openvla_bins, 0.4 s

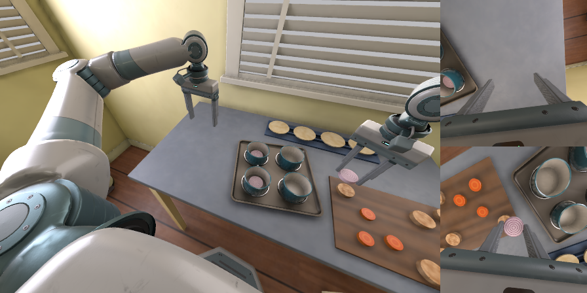R 413 87 465, 1 69 73, -57 -60 57, 50. L -72 -115 618, 1 68 74, -89 -33 31, 103. Base. Camera 502, 0 -68 -73

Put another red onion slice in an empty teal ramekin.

75 94 165 128 128 128 99 128 128 128 128 128 128 204 128 128 128
